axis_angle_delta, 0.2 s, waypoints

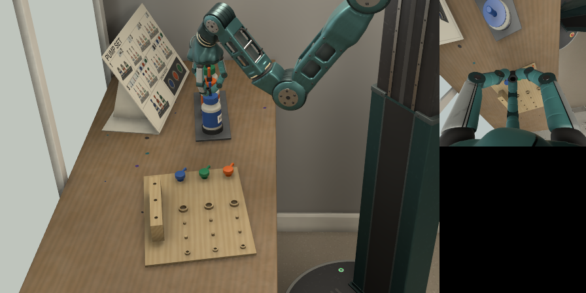R 345 -335 215, 0 1 -100, -15 99 1, 13, tips 0 -15 151, 13 7 151, -12 7 151. Base. Camera 1084 1072 1094, -40 -73 -56, -86 51 -5

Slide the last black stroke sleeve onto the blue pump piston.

position: -2.5 -4.1 1.7; rotation: -0.19 -0.02 -0.98 2.5; gripper: 0.0; thumb: 0.0 0.6 -0.3; index: -1.0 -0.6 -0.5; middle: 0.9 -0.5 -0.4
base: 0.0 0.0 0.0
